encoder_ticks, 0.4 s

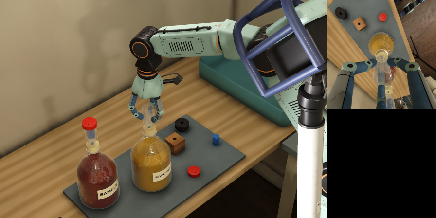R joints -20 23 77 -2 71 -99, 507 192 1074, 0 3 -100, -50 87 2, 28, tips 0 -21 145, 19 12 145, -20 11 145. Torso joints 257. Camera -452 972 2145, 57 -50 -65, -67 -74 -2
1815,2313,2927,2028,2852,921,28,0,-21,145,19,12,145,-20,11,145,257

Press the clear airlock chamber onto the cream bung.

1816,2313,2929,2028,2849,921,35,0,-25,145,23,14,145,-24,13,146,257
